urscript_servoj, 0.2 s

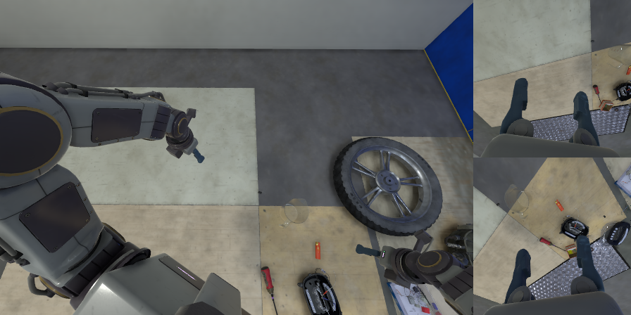R joints 142 4 -27 118 -15 -25 -18, 334 -346 488, 0 0 -100, 0 -100 0, 72. L joints 156 2 -10 127 -2 -28 -9, 324 269 528, 0 0 -100, 0 -100 0, 72. Torso joints 35. Base. Camera 208 28 1052, 31 18 -93, 50 -86 0
servoj([2.4794, 0.0701, -0.4755, 2.0636, -0.2592, -0.4361, -0.3115]) # right
rq_move(0) # right
servoj([2.7179, 0.0368, -0.1711, 2.2200, -0.0419, -0.4974, -0.1508]) # left
rq_move(0) # left
set_torso([0.035])
set_base([0.000, 0.000, 0.0000])

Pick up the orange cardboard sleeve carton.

servoj([2.4697, 0.0729, -0.4726, 2.0616, -0.2585, -0.4280, -0.3107]) # right
servoj([2.7074, 0.0386, -0.1709, 2.2192, -0.0419, -0.4878, -0.1514]) # left
set_torso([0.025])
